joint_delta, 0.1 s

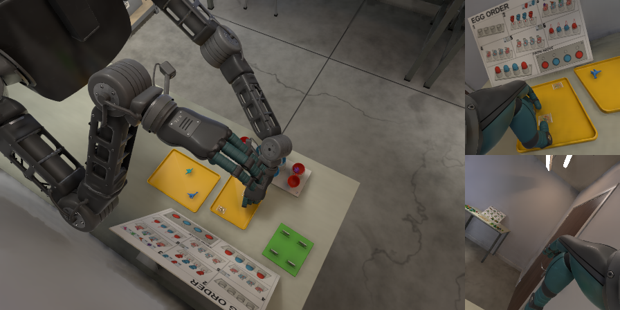R joints 48 13 -26 121 3 -98 30, 587 -119 521, 50 1 -87, 87 0 50, 96, tips 15 -12 123, 21 106 124, 4 106 125, -13 107 122. L joints 45 9 -60 47 84 -60 -55, 529 -7 15, -25 -6 -97, -23 97 0, 16, tips 17 -25 107, 17 -69 108, 6 -44 74, -10 -40 66. Torso joints 468. Base. Camera 729 -289 995, -29 35 -89, 85 53 -7

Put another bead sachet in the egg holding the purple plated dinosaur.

Rt500500500 L496487503474501508480501t500500500i500500500m499500500r500500501 B500500500
